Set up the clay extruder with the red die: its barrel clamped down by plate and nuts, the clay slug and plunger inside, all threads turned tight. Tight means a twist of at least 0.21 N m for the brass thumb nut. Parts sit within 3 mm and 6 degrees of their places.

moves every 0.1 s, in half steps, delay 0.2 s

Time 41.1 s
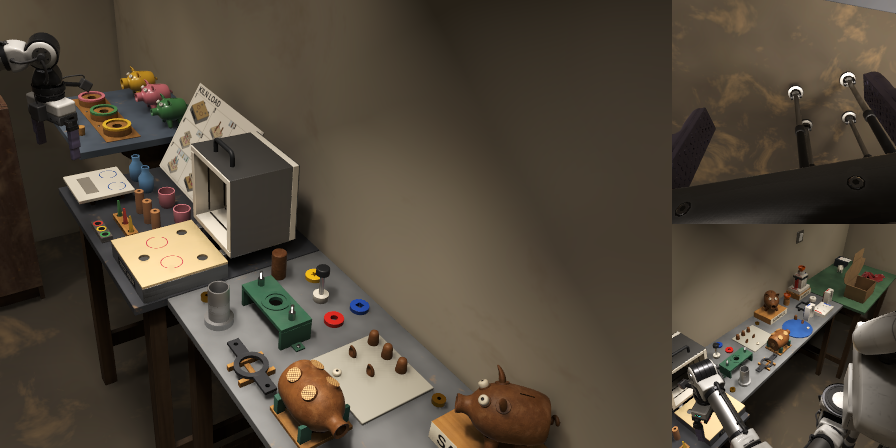C532 R352676593500600500584500446110e271637560

hold
B500499500
B500496500
B501492500
B501488500
B501484500
B501480500
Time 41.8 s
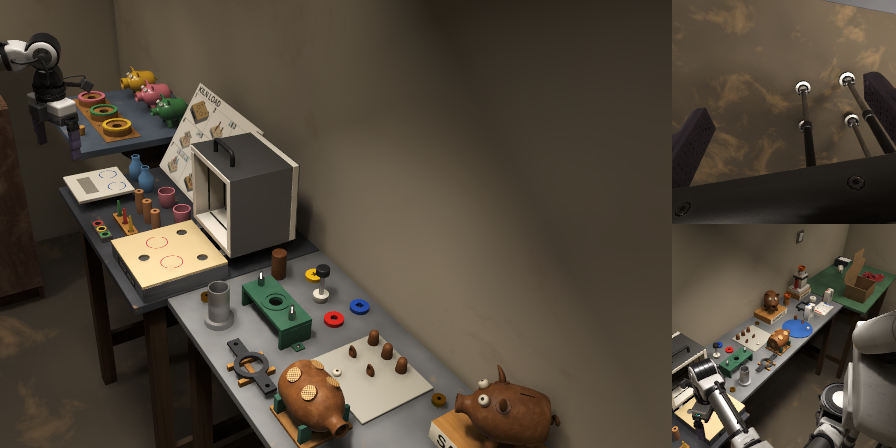C532 R353676592500600500584500446110e272637559

B502476500
B502472500
B502469500
B502466500
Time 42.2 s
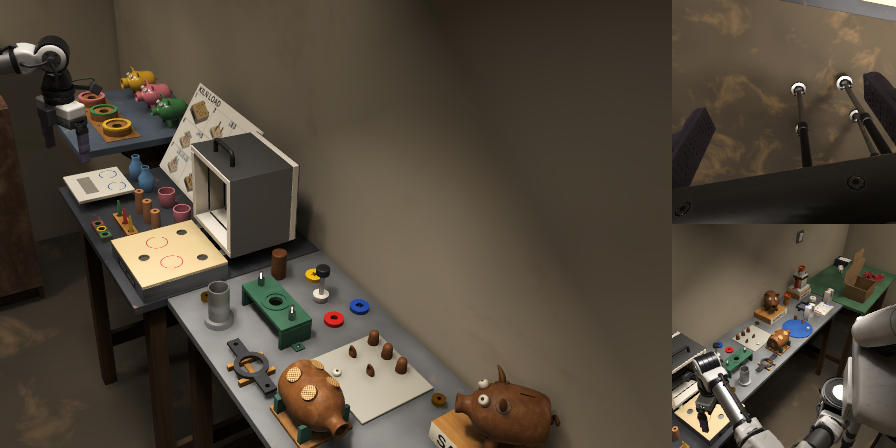C532 R360676588500600500584500446110e279637556

B502464500
B502461500
B503459500
B503456500
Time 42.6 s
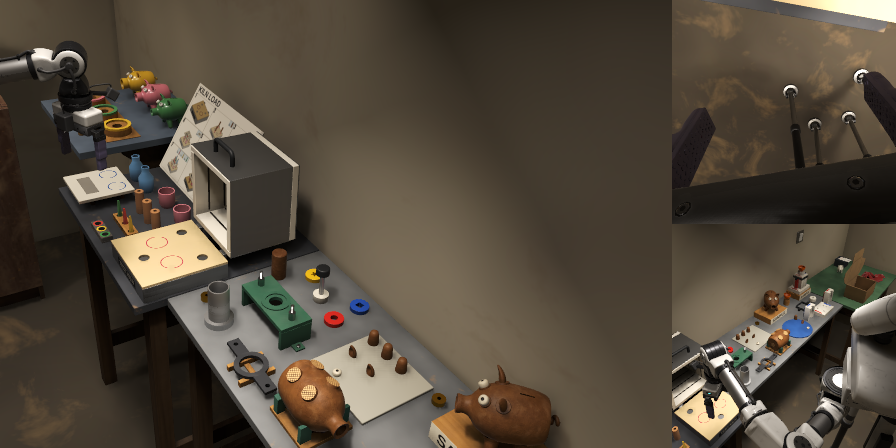C532 R372676582500600500584500446110e291637549

B503455500
B503454500
B503453500
B503452500
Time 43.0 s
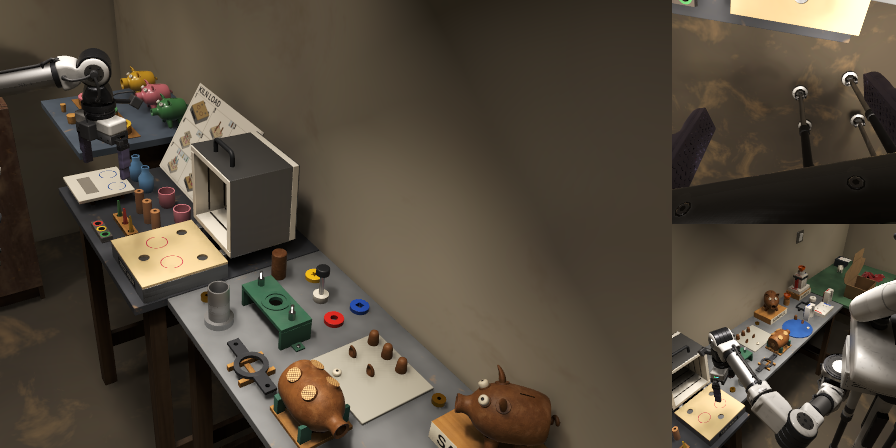C532 R387677573500600500584500446110e306637541

B503452500
B503453500
B503454500
B503454500
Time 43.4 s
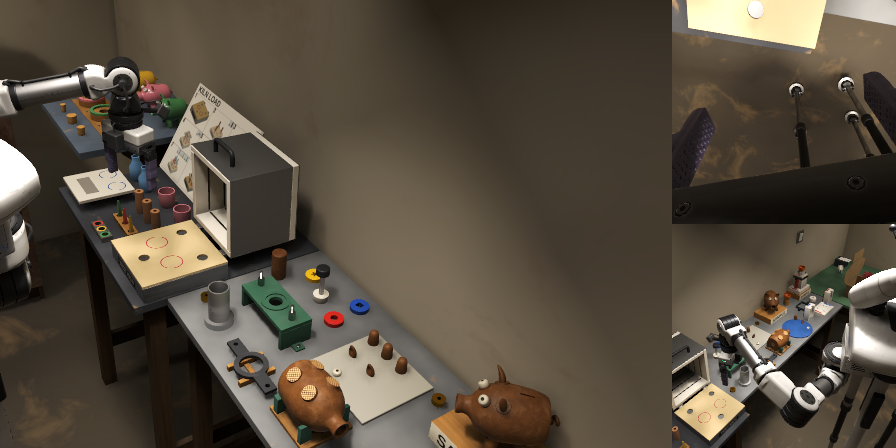C532 R404676564500600500584500446110e323637531

B503455500
B503457500
B503460500
B503462500
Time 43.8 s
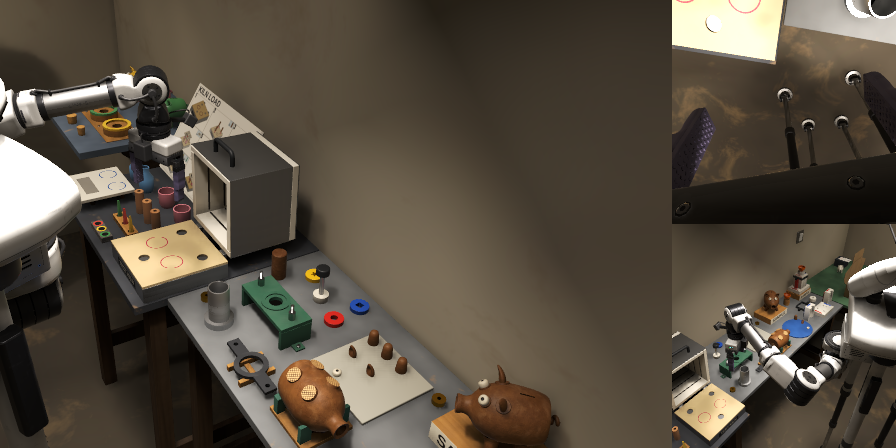C532 R421676555500600500584500446110e339637522

B503464500
B502467500
B502470500
B501473500
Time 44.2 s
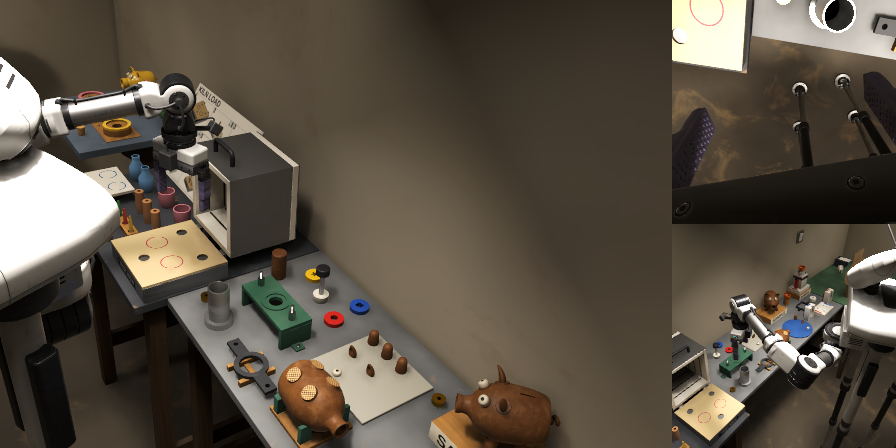C532 R434676547500600500584500446110e353637515

B501477500
B501481500
B501485500
B501489500
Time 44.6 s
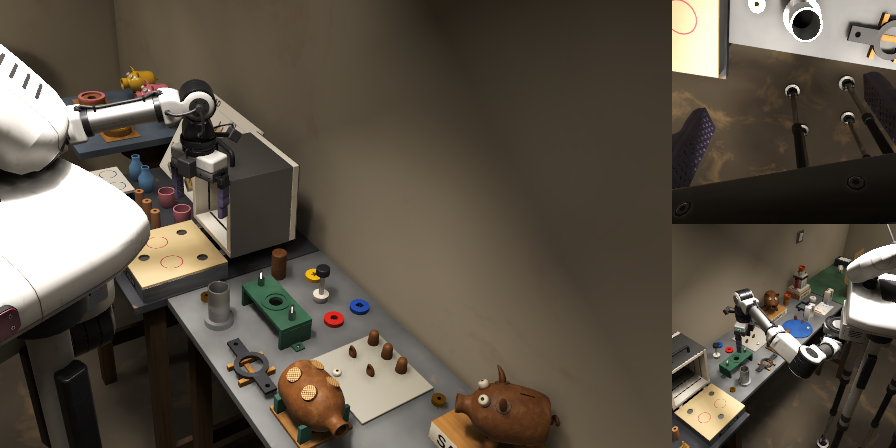C532 R444677541499600500584500446110e363637509

B501493500
hold
hold
hold
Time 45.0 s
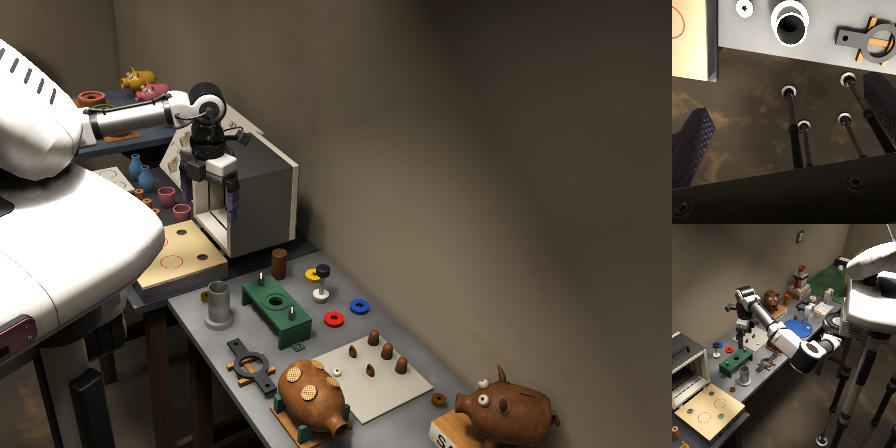C532 R449676539499600500584500446110e368637507

hold
hold
R528524504500498500460
R554550505500496500460
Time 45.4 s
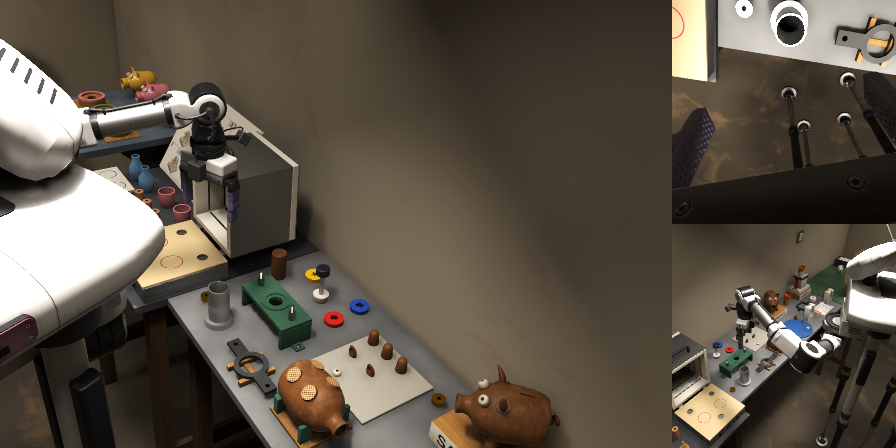C532 R449676539500600500584500446110e368637507

R577570507500494500460
R582574509500494500500e560518544
R584574508500494500500e566518544
R584574508500494500472e567522541
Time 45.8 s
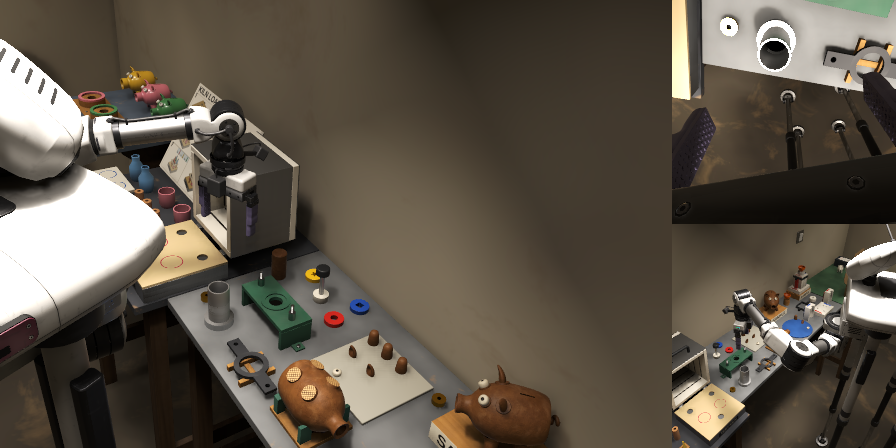C532 R460687540499600500586500449102e374640512

R584574508502492499500e571528539
R583574511502492499500e572532537
R582574509501494497500e575534533
R584574508499494498500e575536529
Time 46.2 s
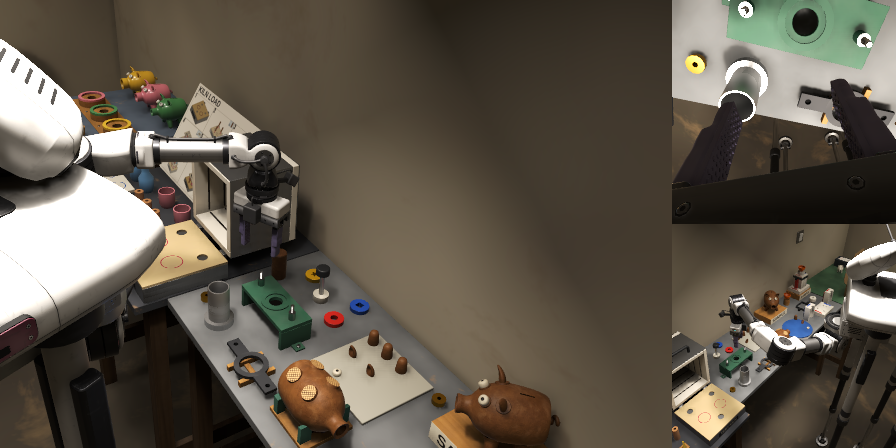C532 R477702542499600500588501453067e388644521

R584574508500494500500e578538526
R584574508502494499500e578540521
R582574509502494499500e579542517
R582574509502492499500e581542511
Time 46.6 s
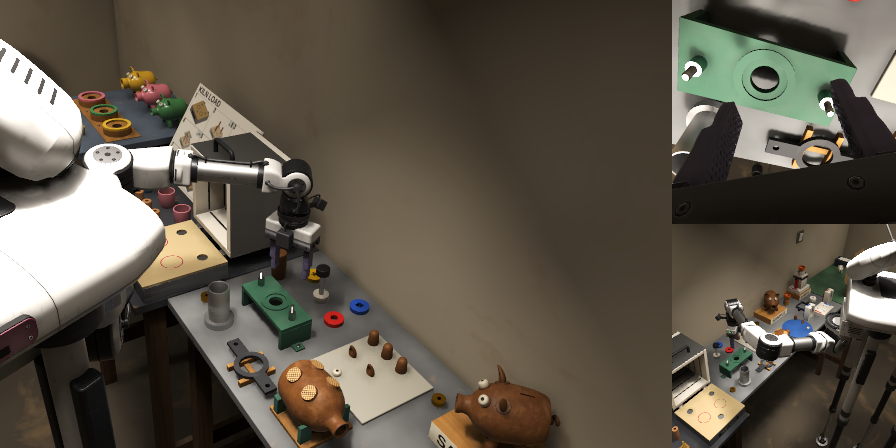C532 R494717544499600499590501457067e404652527

R582574509500492500500e586546507
R579574508500494500500e583544502
R566570507499494498500
R548562506
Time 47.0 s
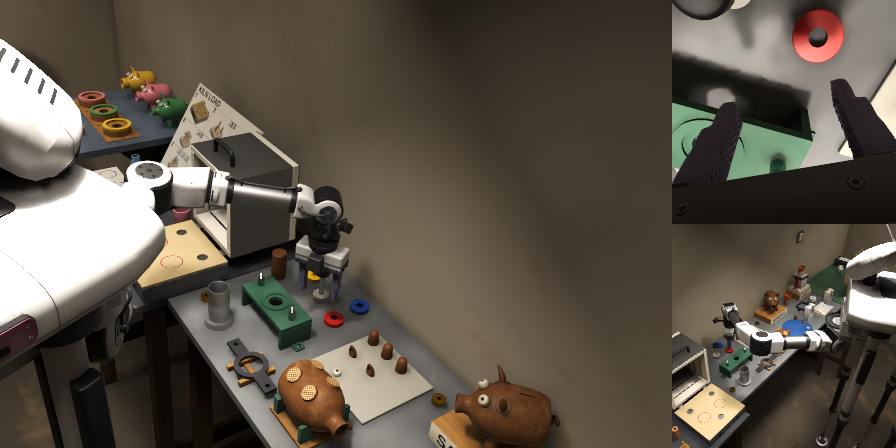C532 R510732545499600499592501462067e421660530

R526538504502498499500
R510514502
hold
hold
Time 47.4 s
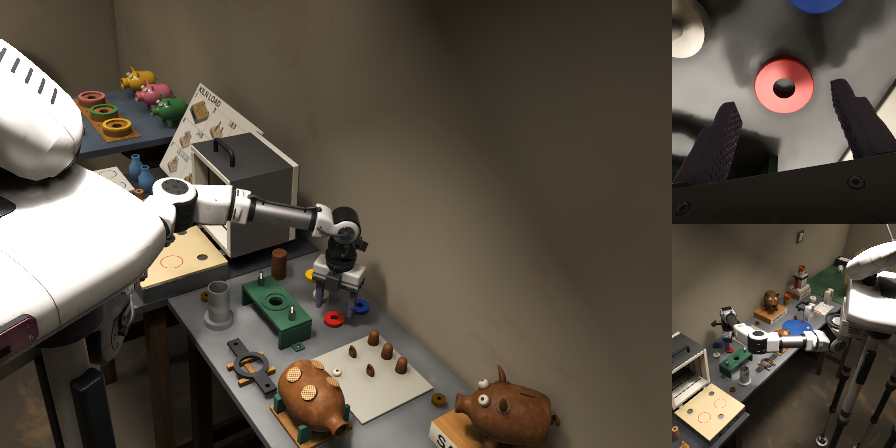C532 R519743547499600499593501464067e433668529

hold
hold
R500514500
R500530500
R500540500499500498500
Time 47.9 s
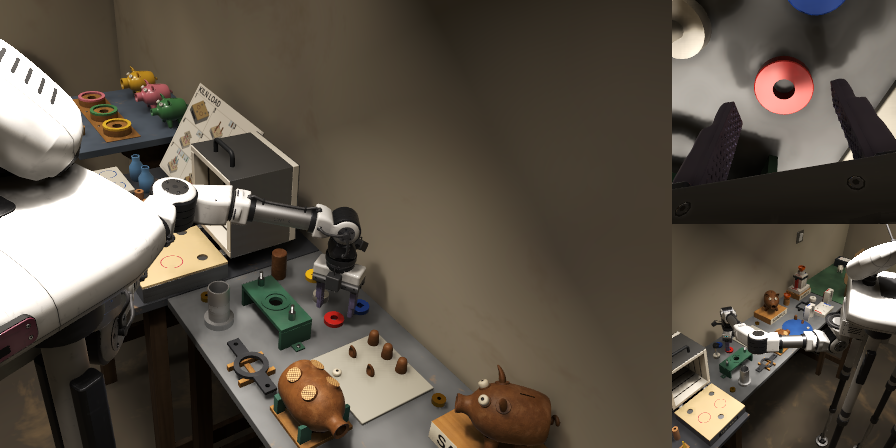C532 R519743546499600500593501464067e433668529

R500534500
R498520501
hold
hold
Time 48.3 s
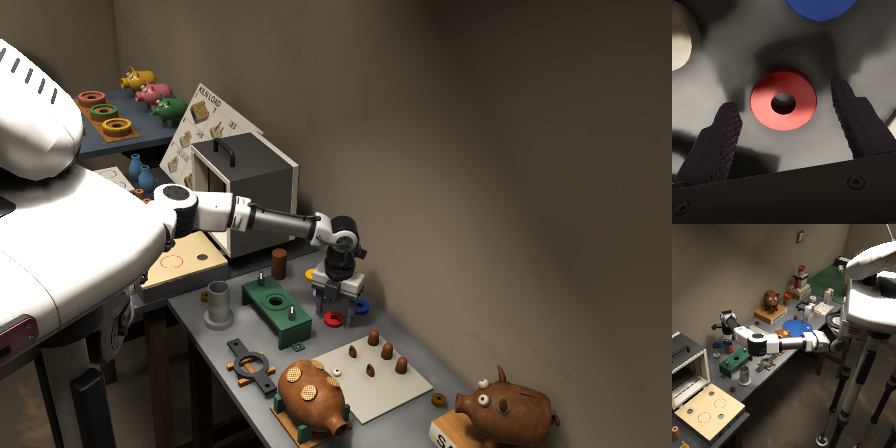C532 R519749547500600499593500464067e433672529

hold
R500500500500500500460
R500500500500500500460
R500500500500500500460
hold
R500500500500500500460
R500500500500500500460
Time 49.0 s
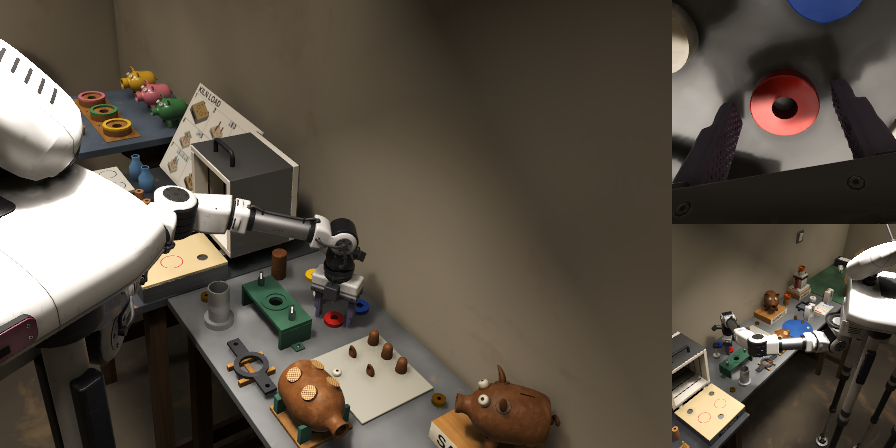C532 R519750547500600499593500464061e433673529

R500500500500500500490
R500500500500500500490
R500480500500500500490e501482502
R500446500e498464501
R487416499500502500500e481448501
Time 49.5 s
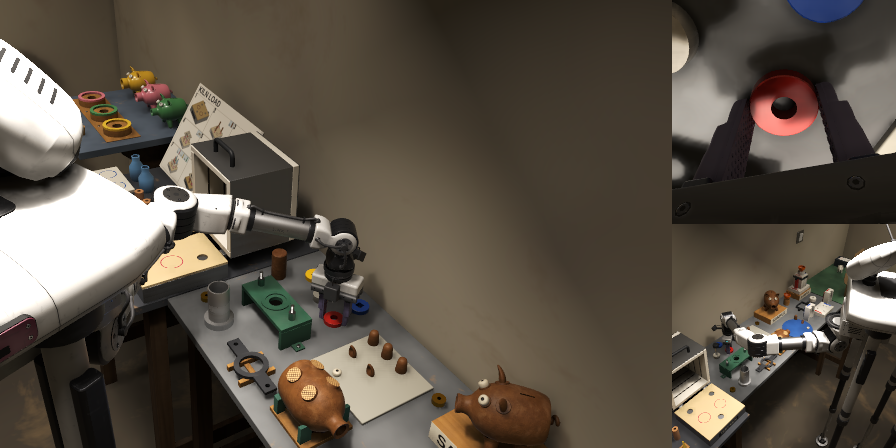C532 R519750547500600499593500464047e433673529

R465406495500506500500
R439422493500508500500
R414446493498506501500
R398474491498506501500e399476497
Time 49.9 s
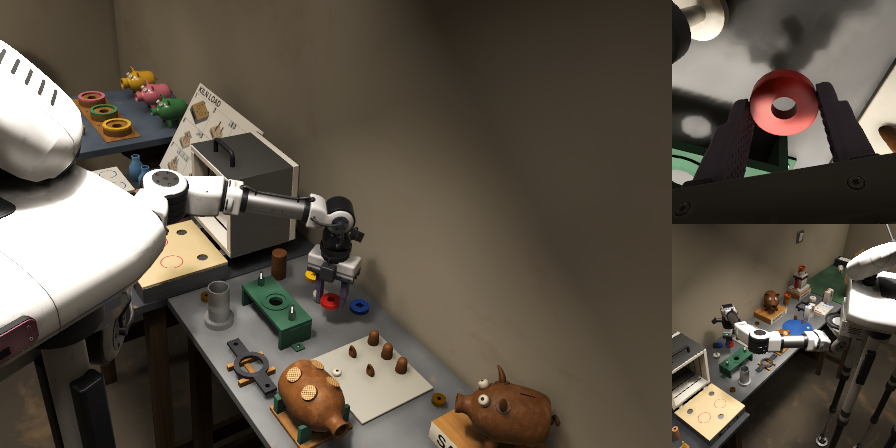C532 R514734546500600500592500462047e429664529

R391490489498506501500e394478491
R398502491501508502500e406490488
R414516493e423500487
R446518495498504501500
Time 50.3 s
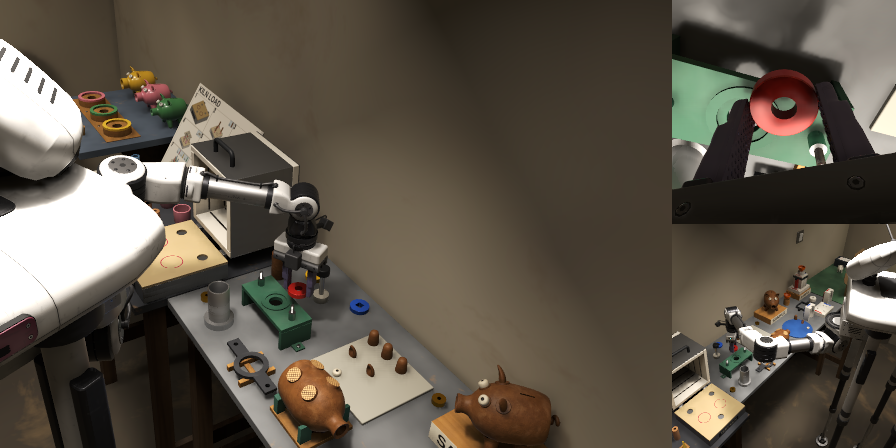C532 R494729544500600500591500458047e409658529

R475512498
hold
hold
hold
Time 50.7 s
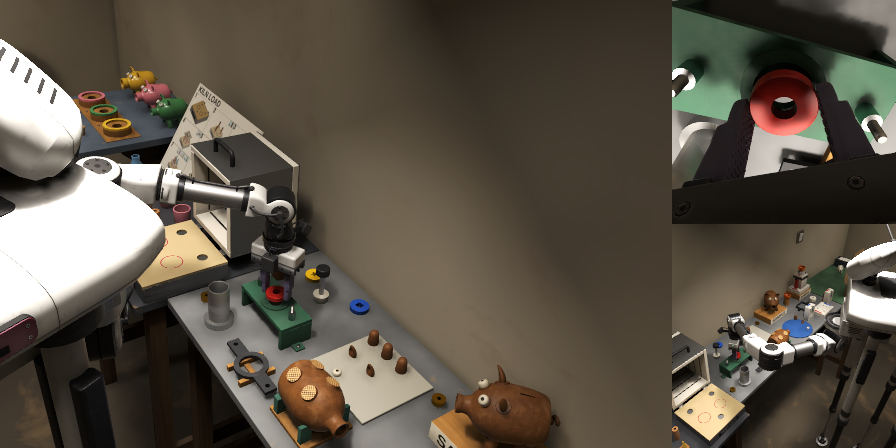C532 R484731543500600499589500455047e398659527

hold
R500504500
R500510500
R500512500
R500512500
R500512500
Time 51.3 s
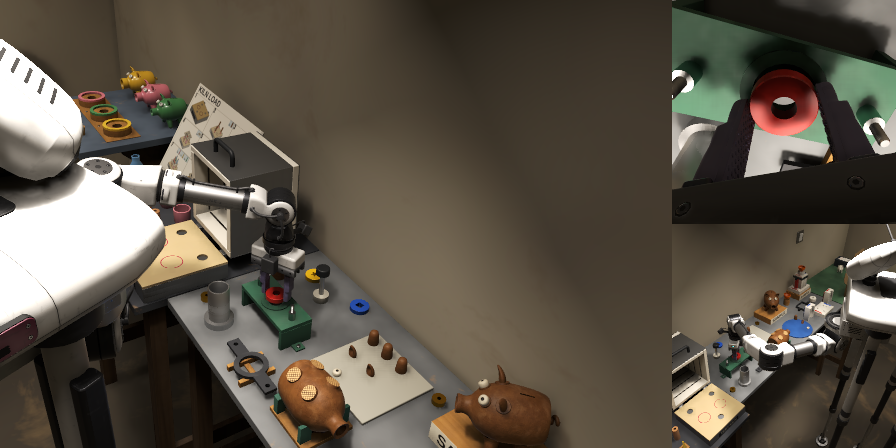C532 R484733543500600499589500455047e398659527

R500514500
hold
R500504500
hold
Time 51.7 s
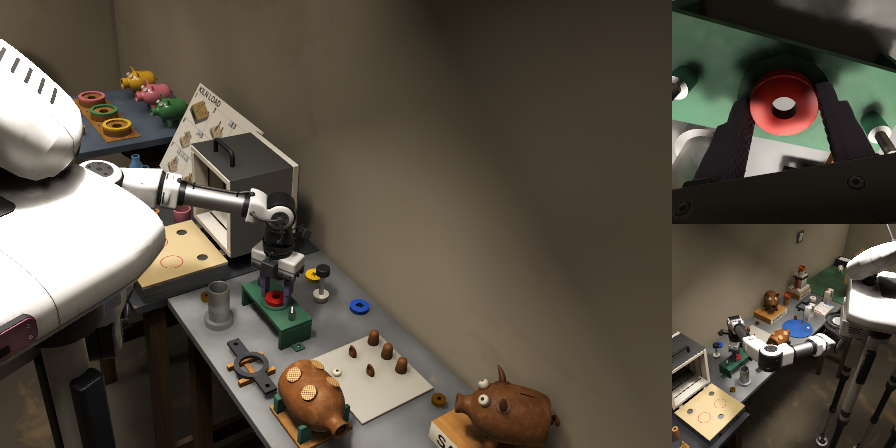C532 R484735543500600499589500455047e398661527

hold
R500502500500500500516
hold
hold
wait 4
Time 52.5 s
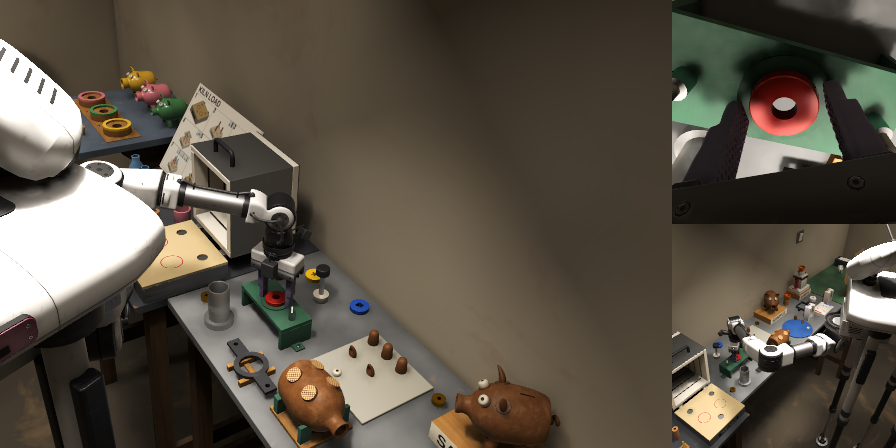C532 R484735543500600499589500455063e398661527

hold
R487464499
R468434496500500500505
R439426493e437456474
R414444491e420460464
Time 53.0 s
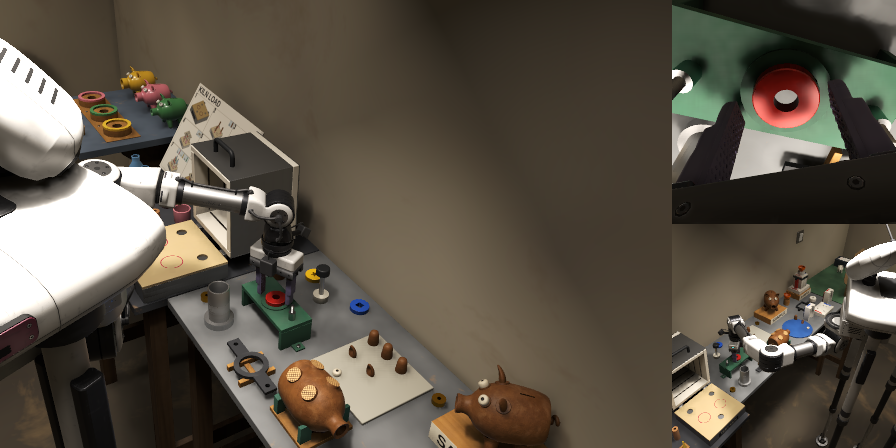C532 R483731543500600499589500455063e397660527

R396462490e407468455
R393478489
R405494490
R423508493
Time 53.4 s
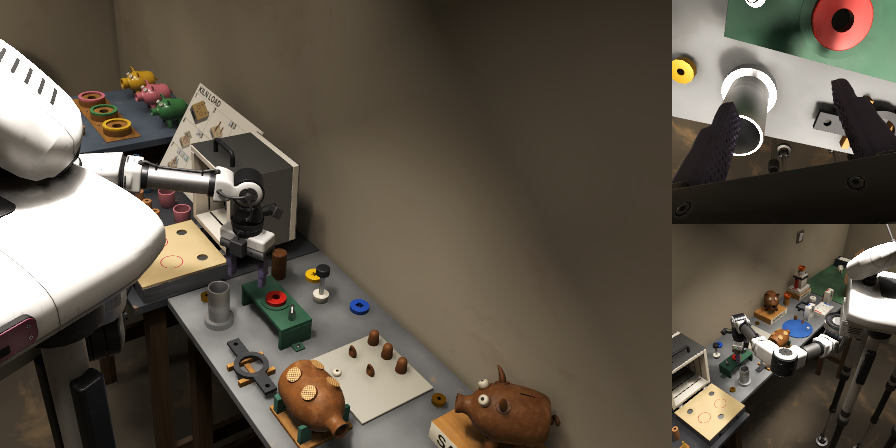C532 R465721541500600499589500455068e381652520

R456510495
R484504498501500502500
hold
hold
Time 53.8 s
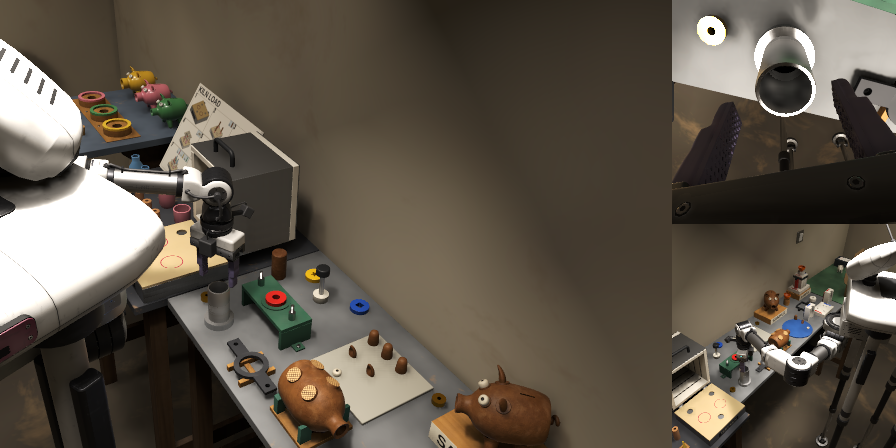C532 R452721539500600499589500455068e368653512

hold
R502518499
R502536499
R502548499e503522507
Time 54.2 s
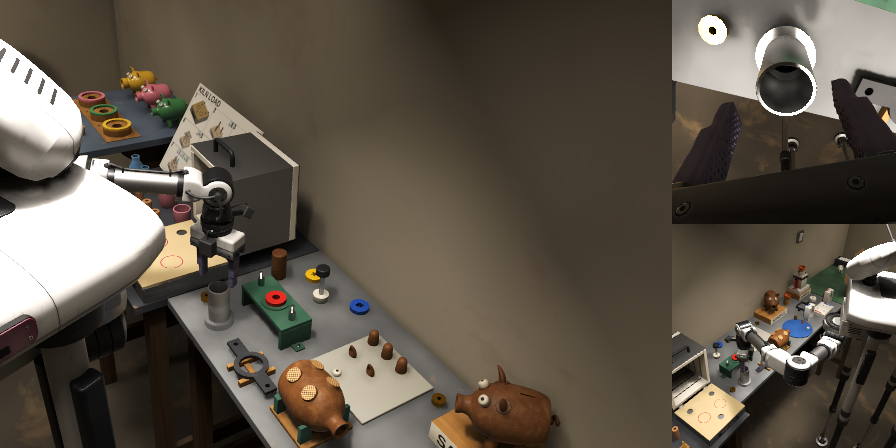C532 R452721540499600500589501455068e368652512

R500546500e502518506
R500542500e502518506
R500536500e502516504
R500522500
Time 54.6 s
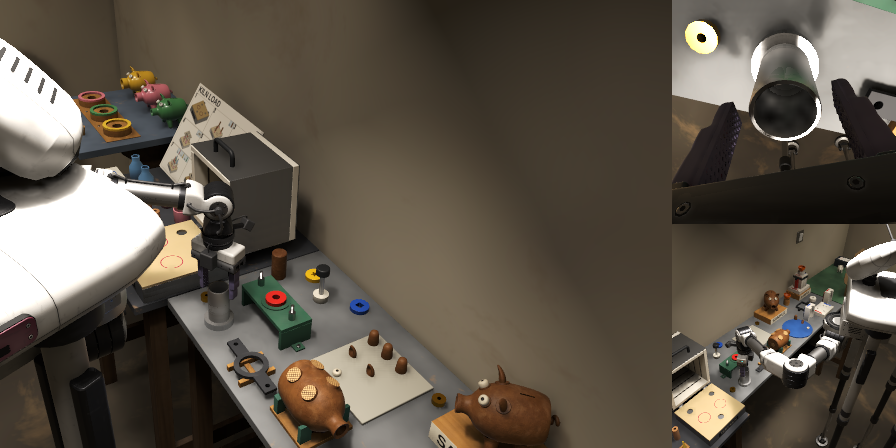C532 R452730540499600499589500455068e368656514

hold
R500500500
hold
R500500500500500500460
R500500500500500500460
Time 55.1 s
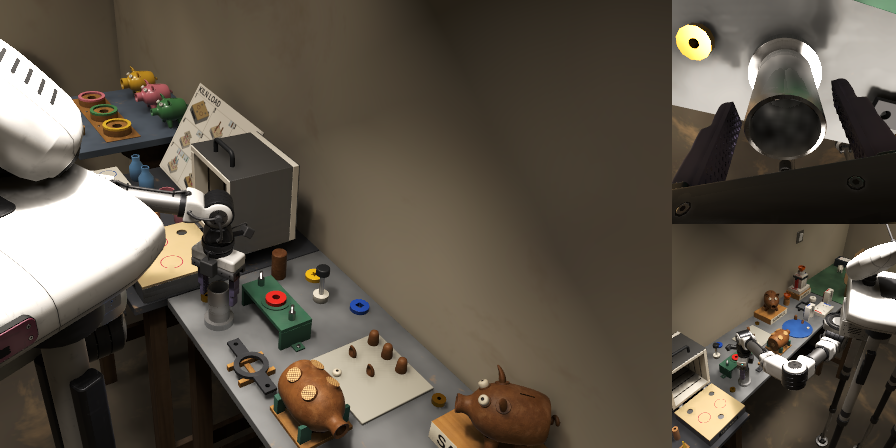C532 R452734539499600500589500455068e369658514

R500500500500500500460
hold
R500500500500500500460
R500500500500500500490
R500494500500500500490
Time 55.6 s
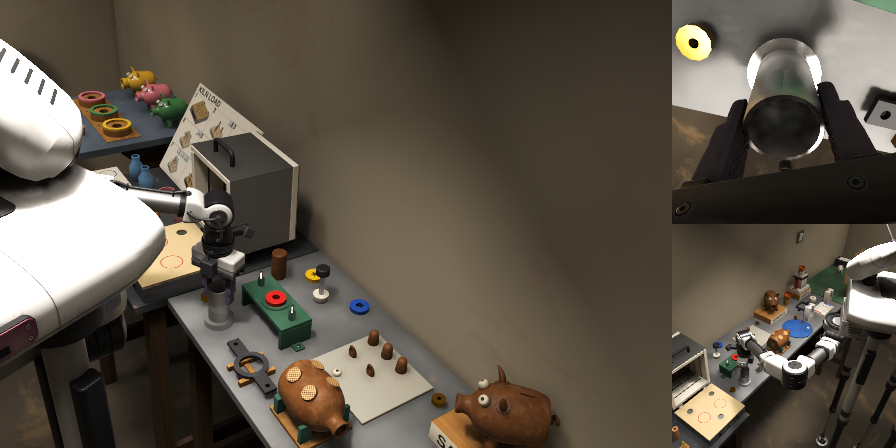C532 R452734539499600500589500455049e369658514

R500464500500500500490
R504428500
R515404500e509452496
R534400503e526450506
R563422506e553460523
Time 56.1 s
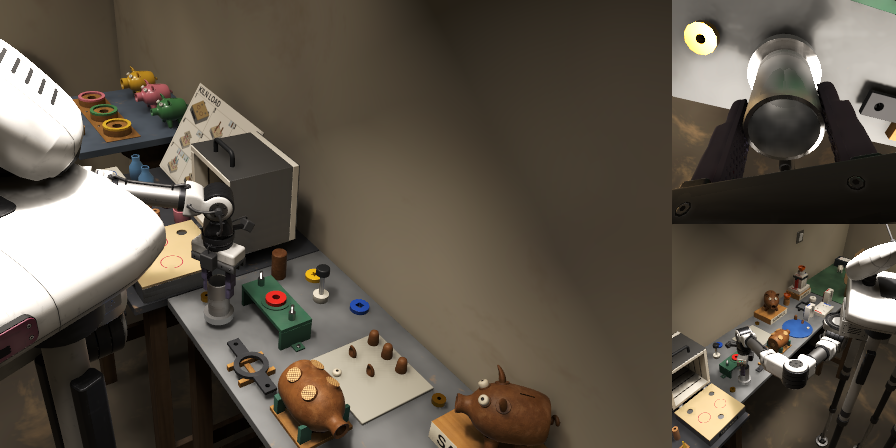C532 R453728540499600500589500455049e368656513

R589448510e579476538
R605476512e595490545
R605492512e596500542
R591510509e584510534
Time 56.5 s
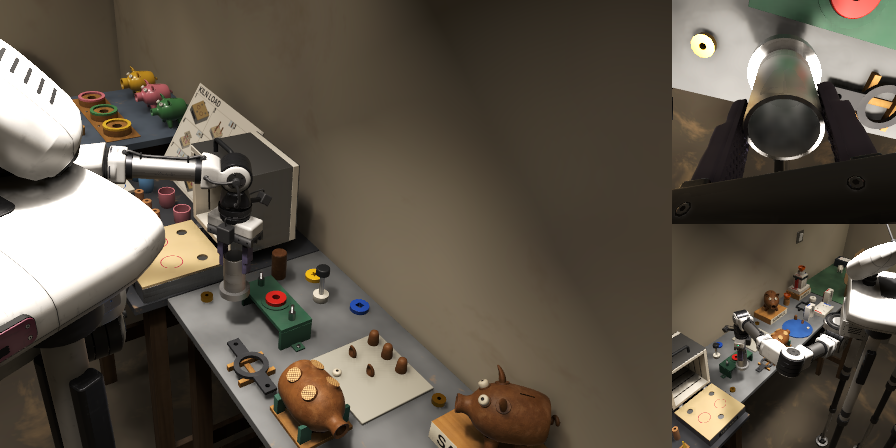C532 R464712541499600499589501455049e378648517

R571520509e567510524
R541518504
hold
hold
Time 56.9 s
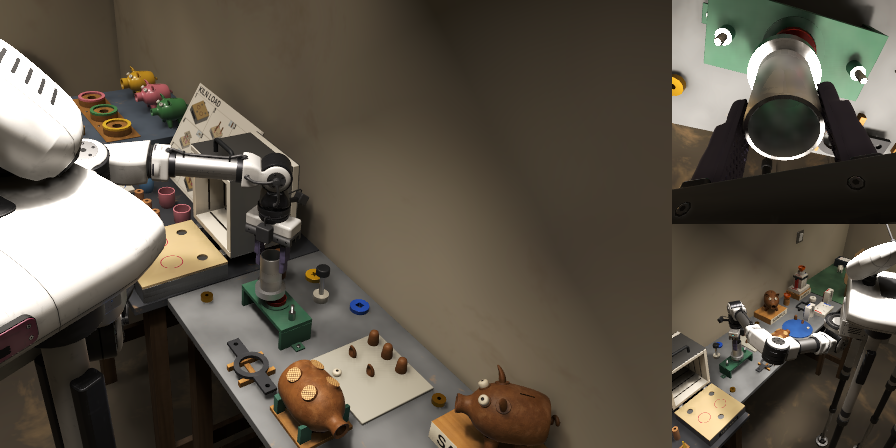C532 R483713543499600499589501455049e396649525

hold
hold
hold
R501506502
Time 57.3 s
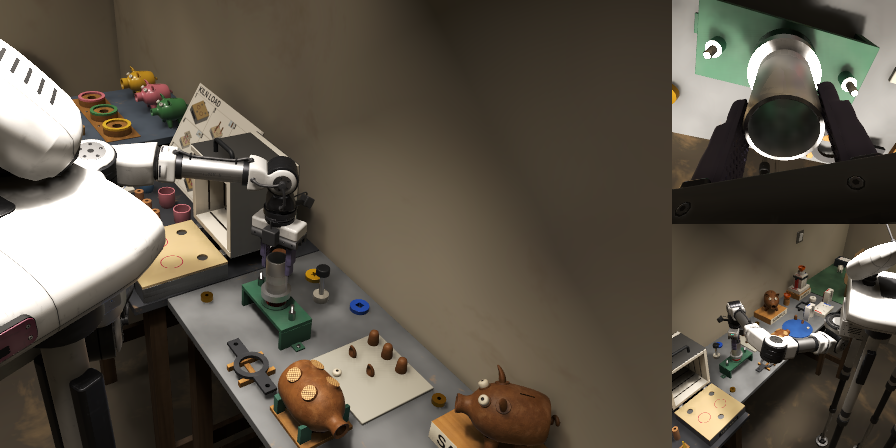C532 R484714543499600500589501455049e397649525

R501514502
R501518502
R500514500
R500512500
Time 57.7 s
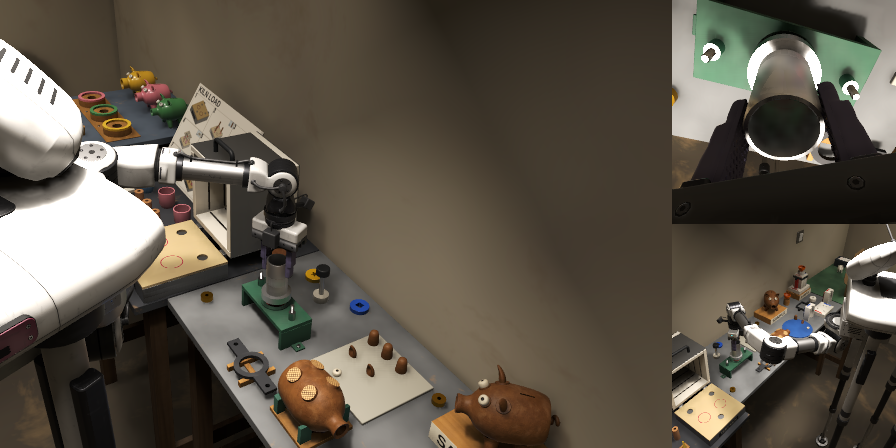C532 R485716543499600500589501455049e397650525

R500512500
R500508500
hold
R499500498
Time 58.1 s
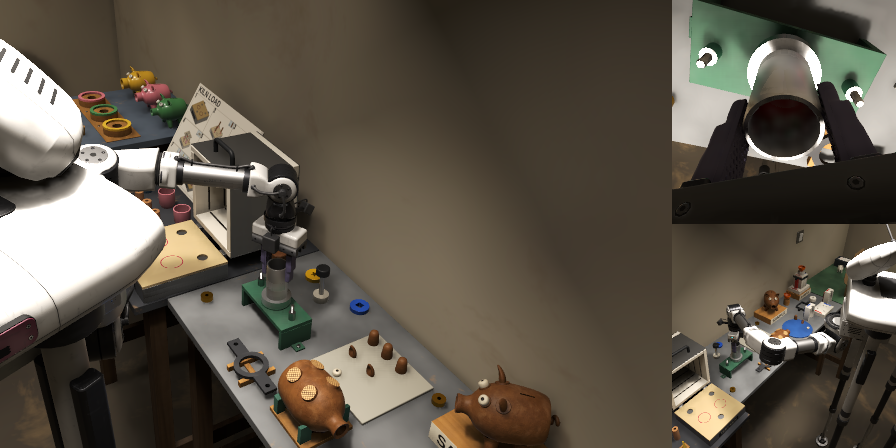C532 R485719543499600500589501455049e398652526

hold
R500502500500500500516
hold
hold
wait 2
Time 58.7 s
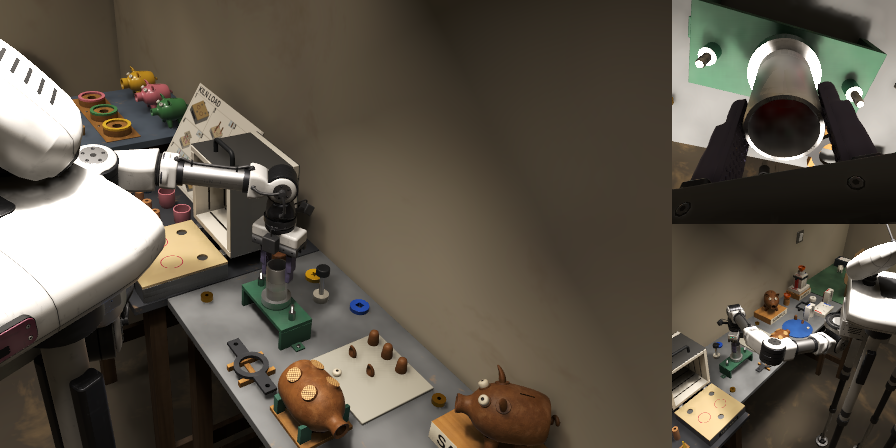C532 R485719543499600500589501455055e398652526

hold
R499462498500502500500
R499430492500506500529e496464491
R493426473500518500500e490460487
R488454451498532501500e482474488
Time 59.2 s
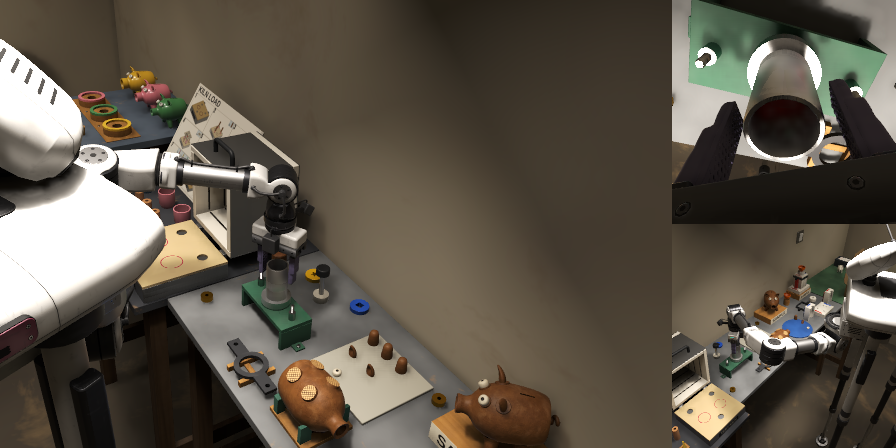C532 R485717543499600500589501455065e397651526

R486494436498540501500
R485528433498540501500
R486548430500540500500
R485552433499538498500e485524500
